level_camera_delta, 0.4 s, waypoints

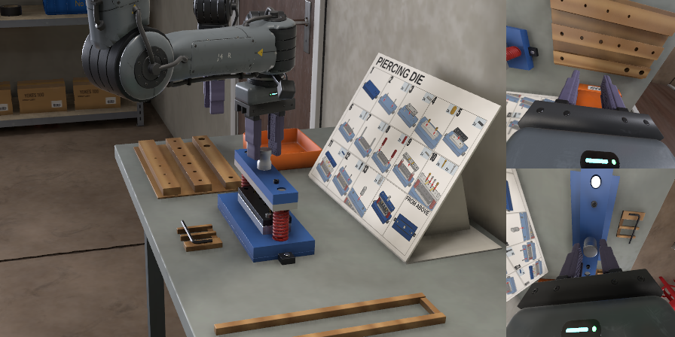R 26 449 1280, 0 100 0, -84 0 -54, 33. L -77 450 1567, 0 100 0, -29 0 96, 41. Base. Camera 605, 0 35 94, 100 -1 0

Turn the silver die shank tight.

R500500501500396500500 L500500500 B501500500
